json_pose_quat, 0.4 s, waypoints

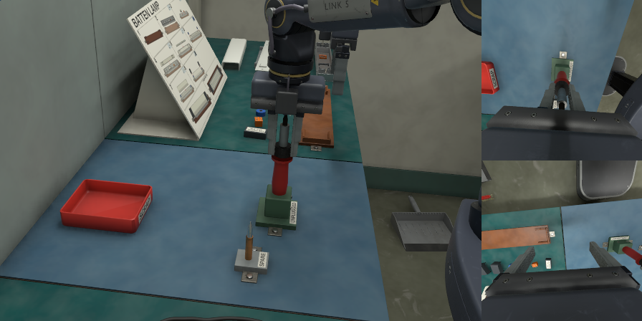R 359 -428 184, 0 0 -100, 0 100 0, 110. L 449 -194 138, 0 0 -100, -100 -1 0, 25. Base. Camera 432 561 524, 10 -87 -48, -99 -13 4
{"right": {"position": [0.359, -0.428, 0.184], "rotation": [0.000, 0.001, -1.000, -0.001], "gripper": 0.110}, "left": {"position": [0.449, -0.194, 0.138], "rotation": [0.001, -0.710, 0.705, 0.002], "gripper": 0.025}, "base": [0.000, 0.000, 0.000]}

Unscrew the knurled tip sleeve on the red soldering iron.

{"right": {"rotation": [-0.001, 0.001, -1.000, 0.000]}, "left": {"position": [0.448, -0.194, 0.138], "rotation": [0.001, -0.839, 0.544, 0.003], "gripper": 0.036}}
